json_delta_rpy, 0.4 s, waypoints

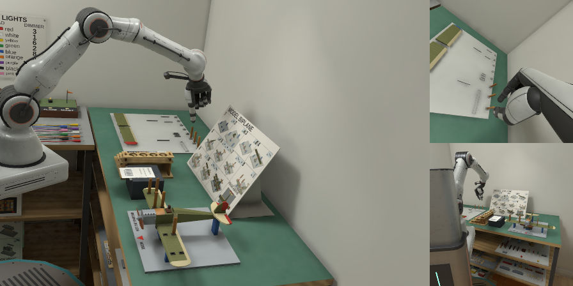R 769 -127 165, 8 -16 -98, 77 64 -4, 5, tips 22 47 177, 22 85 178, 9 62 105, -14 57 94, -31 55 85. Base. Camera -599 -1291 793, 74 56 -38, 64 -75 16

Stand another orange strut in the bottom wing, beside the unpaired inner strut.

{"arm": {"position": {"x": 78.3, "y": 65.8, "z": -10.3}, "rotation": {"roll": -5.1, "pitch": -12.9, "yaw": 15.9}, "thumb": {"thumb_x": 0.1, "thumb_y": 0.0, "thumb_z": 0.0}, "index": {"index_x": 0.4, "index_y": -0.7, "index_z": 0.0}, "middle": {"middle_x": -0.1, "middle_y": 0.0, "middle_z": 0.1}, "ring": {"ring_x": -0.1, "ring_y": -0.1, "ring_z": -0.1}, "little": {"little_x": 0.3, "little_y": 0.0, "little_z": 0.1}}}
